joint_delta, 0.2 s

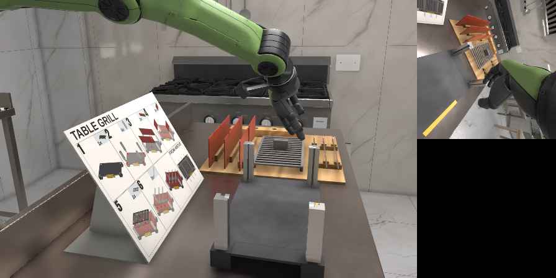R joints -47 88 37 41 56, 301 -801 1085, 12 -47 -87, 95 30 -3, 40, tips 15 19 124, 24 74 125, 6 74 126, -10 40 66. Torso joints 863. Base. Camera -516 -845 1318, 91 28 -30, 29 -96 -2

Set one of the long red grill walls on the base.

R501498497504499500t500500500r500501500 B501500509
